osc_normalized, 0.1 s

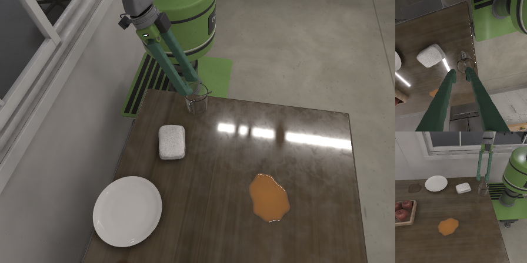R 191 -434 159, 38 -5 -92, 12 99 0, 34. Camera 345 -920 742, -13 48 -87, 98 19 -5

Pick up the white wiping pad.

[-0.025, -0.079, 0.004, 0.002, 0.005, -0.104, 0.24]
